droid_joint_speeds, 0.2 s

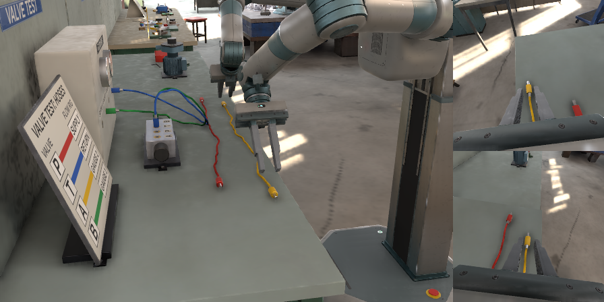R joints 100 24 -125 108 -97 103 -8, 550 -297 60, 0 -71 -71, -100 0 0, 28. L joints 102 35 -129 111 -104 101 -14, 549 387 61, 0 71 -71, 100 0 0, 28. Torso joints 680. Base. Camera 805 1400 526, -14 -92 -38, -99 16 -2

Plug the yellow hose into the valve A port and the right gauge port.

[-0.12, 0.04, -0.14, -0.07, -0.17, -0.15, -0.01, 0.78, -0.15, 0.07, -0.09, -0.10, -0.20, -0.14, -0.03, 0.78, 0.003, 0.000, 0.000, 0.00]
